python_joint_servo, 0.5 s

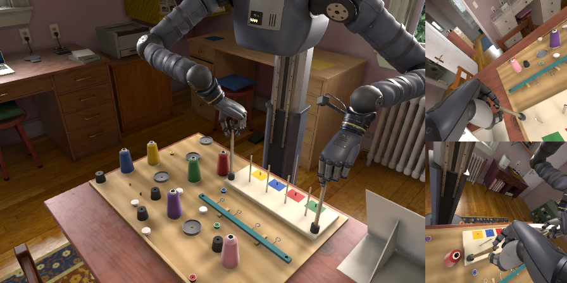R joints 53 23 -84 104 86 -68 -59, 313 33 222, 0 0 -100, -67 74 0, 7, tips 14 31 124, 16 62 126, 7 43 74, -10 40 66, -22 39 60. L joints -37 43 17 129 36 -57 15, 352 368 222, 0 0 -100, -100 4 0, 6, tips 15 -31 124, 15 -62 125, 6 -42 72, -10 -41 64, -21 -38 58. Torso joints 873. Base. Camera 1048 582 746, -65 -56 -52, -65 76 -1
right.servo_j([0.933, 0.403, -1.472, 1.815, 1.506, -1.184, -1.027])
right.gripper.move(0.007)
right.move_thumb(0.014, 0.031, 0.124)
right.move_index(0.016, 0.062, 0.126)
right.move_middle(0.007, 0.043, 0.074)
right.move_ring(-0.010, 0.040, 0.066)
right.move_little(-0.022, 0.039, 0.060)
left.servo_j([-0.640, 0.752, 0.303, 2.246, 0.624, -0.986, 0.263])
left.gripper.move(0.006)
left.move_thumb(0.015, -0.031, 0.124)
left.move_index(0.015, -0.062, 0.125)
left.move_middle(0.006, -0.042, 0.072)
left.move_ring(-0.010, -0.041, 0.064)
left.move_little(-0.021, -0.038, 0.058)
torso.move(0.873)
base.move(0.000, 0.000, 0.000)

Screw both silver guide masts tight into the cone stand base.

right.servo_j([1.055, 0.117, -1.581, 1.528, 1.688, -1.647, -1.815])
right.gripper.move(0.001)
right.move_thumb(0.014, 0.035, 0.124)
right.move_index(0.016, 0.057, 0.126)
right.move_middle(0.006, 0.043, 0.074)
right.move_little(-0.021, 0.039, 0.060)
left.servo_j([-0.332, 0.287, 0.122, 2.309, -0.201, -1.598, 0.897])
left.gripper.move(0.001)
left.move_thumb(0.015, -0.036, 0.124)
left.move_index(0.015, -0.059, 0.125)
left.move_middle(0.006, -0.043, 0.074)
left.move_ring(-0.010, -0.040, 0.066)
left.move_little(-0.021, -0.039, 0.059)
